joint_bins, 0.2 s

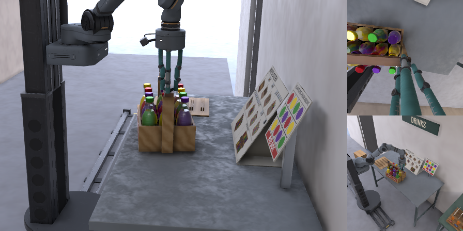R joints 42 1 42 73 -22 77 -124, 504 -403 238, 0 0 -100, 87 -50 0, 38. Torso joints 799. Base. Camera 681 -1989 660, -9 95 -31, 99 11 3

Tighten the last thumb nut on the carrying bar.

128 128 128 128 128 128 127 43 128 128 128 128
